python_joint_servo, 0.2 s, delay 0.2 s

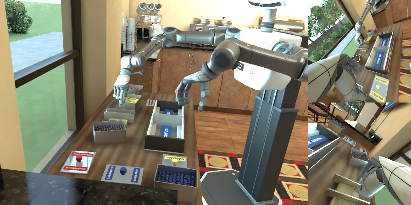R joints 77 48 -89 79 110 -30 -25, 762 -146 116, 5 7 -100, 51 85 9, 3, tips 16 36 133, 17 64 134, 7 47 79, -11 44 70. L joints 46 86 -34 113 109 -64 -23, 577 363 303, 0 0 -100, -50 86 0, 57, tips 13 -14 134, 25 -87 136, 7 -87 135, -11 -88 131. Torso joints 721. Base. Camera 971 1208 660, -26 -89 -37, -97 25 7
right.servo_j([1.348, 0.834, -1.550, 1.378, 1.912, -0.518, -0.438])
right.gripper.move(0.003)
right.move_thumb(0.016, 0.036, 0.133)
right.move_index(0.017, 0.064, 0.134)
right.move_middle(0.007, 0.047, 0.079)
right.move_ring(-0.011, 0.044, 0.070)
left.servo_j([0.808, 1.493, -0.589, 1.975, 1.909, -1.115, -0.400])
left.gripper.move(0.057)
left.move_thumb(0.013, -0.014, 0.134)
left.move_index(0.025, -0.087, 0.136)
left.move_middle(0.007, -0.087, 0.135)
left.move_ring(-0.011, -0.088, 0.131)
torso.move(0.721)
base.move(0.000, 0.000, 0.000)

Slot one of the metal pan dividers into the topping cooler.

right.servo_j([1.242, 0.737, -1.284, 1.049, 2.092, -0.852, -0.946])
right.gripper.move(0.011)
right.move_thumb(0.015, 0.031, 0.135)
right.move_index(0.016, 0.069, 0.136)
right.move_middle(0.007, 0.047, 0.081)
right.move_ring(-0.011, 0.044, 0.072)
left.servo_j([0.807, 1.495, -0.587, 1.976, 1.910, -1.114, -0.401])
left.move_thumb(0.012, -0.014, 0.134)
